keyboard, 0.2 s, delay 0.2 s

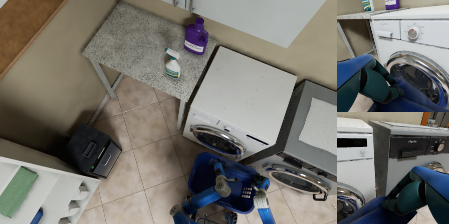R 595 1548 116, -21 82 53, 93 0 37, 0, tips 18 35 125, 17 52 125, 7 45 63. L 379 1548 187, 48 83 29, 52 0 -85, 0, tips 19 -34 125, 17 -52 126, 7 -45 63. Base. Camera 2282, 1 94 35, 100 -1 0

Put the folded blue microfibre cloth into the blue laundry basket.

R> f17 L> f17
